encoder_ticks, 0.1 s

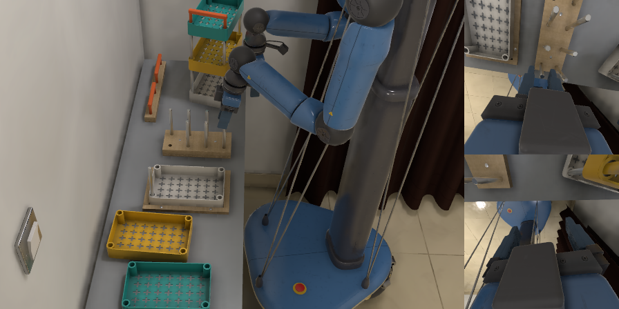R joints -2 -33 134 0 -101 2, 230 -210 162, 0 0 -100, 0 -100 0, 94. L joints -52 -1 105 -9 -95 41, 341 -64 142, 21 -3 -98, -17 -99 -1, 30. Torso joints 781. Base. Camera 532 1216 1264, -12 -71 -70, -99 14 3
2024,1667,3575,2048,902,2072,94,1457,2034,3240,1951,972,2515,30,781,0,0,2048

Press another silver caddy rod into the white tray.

2024,1667,3574,2048,903,2072,94,1455,2029,3172,1954,1046,2528,30,782,0,0,2048
